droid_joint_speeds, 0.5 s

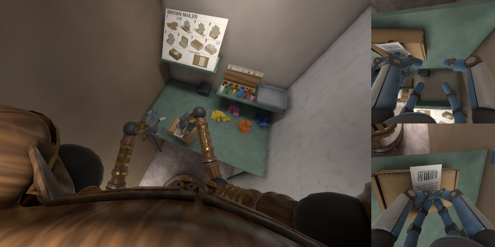R joints -71 11 48 99 12 -92 -3, 551 123 94, 9 41 -91, 87 40 27, 14, tips 0 -18 180, 16 0 179, 0 16 179, -18 1 179. L joints -25 -27 32 133 28 -67 -63, 520 278 185, 66 -22 -72, -26 83 -49, 80, tips 0 50 179, 50 0 179, 0 -50 179, -49 0 179. Torso joints 530. Base. Head 10 60. Camera 97 14 958, 49 9 -87, 18 -98 0

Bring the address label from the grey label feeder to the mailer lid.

[-0.04, -0.04, -0.03, 0.10, -0.01, -0.02, 0.08, 0.95, 0.000, 0.002, -0.001, 0.000, 0.000, 0.000, 0.000, 0.000, 0.000, 0.004, -0.002, -0.001, -0.03, 0.14, 0.17, -0.01, 0.04, -0.27, -0.07, 0.59, 0.000, 0.000, 0.000, 0.000, 0.000, 0.000, 0.000, 0.000, 0.000, 0.000, 0.000, 0.000, -0.001, 0.000, 0.000, 0.000, 0.00, 0.00]
